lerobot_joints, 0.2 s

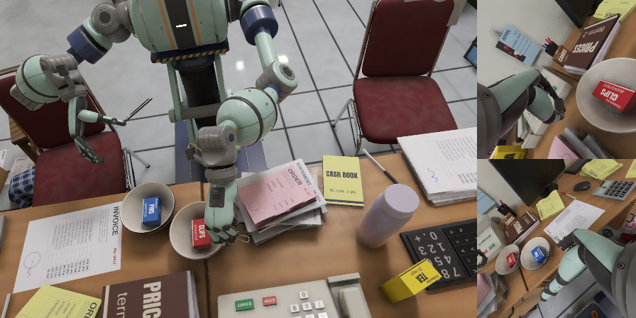R joints 51 60 -27 134 -116 90 -53, 495 -214 176, 34 73 -59, 64 -64 -42, 96, tips 15 -12 123, 21 106 124, 4 106 125, -13 107 122. L joints 78 8 -53 58 32 -74 13, 771 72 120, 21 23 -95, -93 36 -11, 14, tips 15 -27 124, 16 -69 125, 6 -44 63, -10 -42 56. Torso joints 211. Camera 1001 120 747, -56 -1 -83, 12 99 -9
{"right_j1.pos": 50.7, "right_j2.pos": 60.0, "right_j3.pos": -26.6, "right_j4.pos": 134.5, "right_j5.pos": -116.1, "right_j6.pos": 90.2, "right_j7.pos": -52.8, "right_grip.pos": 100, "right_thumb_x.pos": 14.9, "right_thumb_y.pos": -12.0, "right_thumb_z.pos": 123.1, "right_index_x.pos": 21.1, "right_index_y.pos": 105.6, "right_index_z.pos": 124.2, "right_middle_x.pos": 3.9, "right_middle_y.pos": 106.3, "right_middle_z.pos": 125.3, "right_ring_x.pos": -12.5, "right_ring_y.pos": 106.7, "right_ring_z.pos": 121.6, "left_j1.pos": 78.3, "left_j2.pos": 7.9, "left_j3.pos": -52.6, "left_j4.pos": 58.5, "left_j5.pos": 31.8, "left_j6.pos": -74.1, "left_j7.pos": 12.6, "left_grip.pos": 15, "left_thumb_x.pos": 14.9, "left_thumb_y.pos": -27.4, "left_thumb_z.pos": 124.2, "left_index_x.pos": 15.5, "left_index_y.pos": -69.0, "left_index_z.pos": 125.1, "left_middle_x.pos": 6.5, "left_middle_y.pos": -44.3, "left_middle_z.pos": 63.2, "left_ring_x.pos": -10.2, "left_ring_y.pos": -42.3, "left_ring_z.pos": 56.0, "t1.pos": 211.5}

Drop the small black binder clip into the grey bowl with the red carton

{"right_j1.pos": 50.8, "right_j2.pos": 60.0, "right_j3.pos": -26.6, "right_j4.pos": 134.4, "right_j5.pos": -116.1, "right_j6.pos": 90.2, "right_j7.pos": -52.8, "right_grip.pos": 100, "right_thumb_x.pos": 14.9, "right_thumb_y.pos": -12.0, "right_thumb_z.pos": 123.1, "right_index_x.pos": 21.1, "right_index_y.pos": 105.6, "right_index_z.pos": 124.2, "right_middle_x.pos": 3.9, "right_middle_y.pos": 106.3, "right_middle_z.pos": 125.3, "right_ring_x.pos": -12.6, "right_ring_y.pos": 106.7, "right_ring_z.pos": 121.6, "left_j1.pos": 78.2, "left_j2.pos": 4.1, "left_j3.pos": -55.4, "left_j4.pos": 61.1, "left_j5.pos": 28.0, "left_j6.pos": -77.5, "left_j7.pos": 19.8, "left_grip.pos": 0, "left_thumb_x.pos": 16.1, "left_thumb_y.pos": -43.8, "left_thumb_z.pos": 120.2, "left_index_x.pos": 17.5, "left_index_y.pos": -53.0, "left_index_z.pos": 121.0, "left_middle_x.pos": 6.5, "left_middle_y.pos": -44.5, "left_middle_z.pos": 62.8, "left_ring_x.pos": -10.1, "left_ring_y.pos": -42.4, "left_ring_z.pos": 55.8, "t1.pos": 211.3}
